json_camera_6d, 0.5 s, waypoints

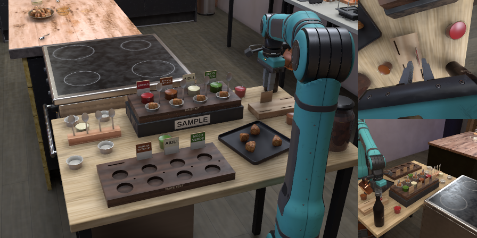R 327 -122 1586, 0 87 49, -34 -46 82, 23. Camera 1587, 0 -87 -50
{"arm": {"position": [0.327, -0.122, 1.586], "rotation": [-0.942, 0.167, -0.291, -0.336, -0.462, 0.821], "gripper": 0.023}}

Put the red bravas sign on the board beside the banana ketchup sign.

{"arm": {"position": [0.325, -0.098, 1.600], "rotation": [-0.948, 0.159, -0.277, -0.319, -0.464, 0.826], "gripper": 0.023}}
